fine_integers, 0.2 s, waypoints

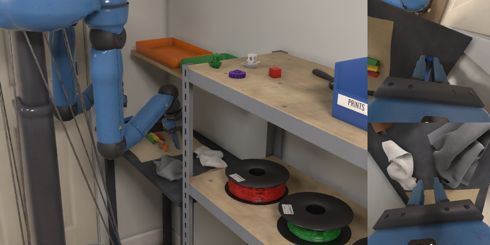R 406 -104 85, 25 0 -97, -96 10 -25, 27. L 333 345 47, 3 1 -100, -13 99 0, 20. Base. Camera -527 -1725 899, 47 81 -36, 86 -50 0
40619,-10436,8452,-19704,21854,-2477,2663,33345,34465,4705,-1980,31007,62,1966,0,0,0

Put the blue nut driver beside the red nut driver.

41210,-11818,8526,-18857,22498,-2367,2663,34271,31507,5279,-4131,30702,-163,0,20,10,0
